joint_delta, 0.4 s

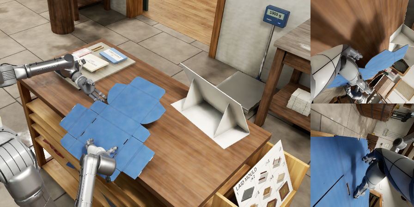R joints 4 28 -32 121 56 -44 -110, 539 -60 13, 84 37 -39, -44 89 -10, 104, tips 9 -11 133, 25 113 135, 6 113 136, -11 113 132. L joints 45 43 -34 62 122 -67 79, 726 199 111, -5 -98 19, -32 20 93, 104, tips 9 10 133, 25 -110 136, 7 -113 136, -11 -113 132. Torso joints 795. Base. Camera -127 -976 1189, 58 52 -63, 69 -72 5

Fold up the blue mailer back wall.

R504501499497498495500487t501504500i506498501m500500500r500500500 L512469465550473569553500t500500500i500499500m500499500r500500500 T498 B500500500
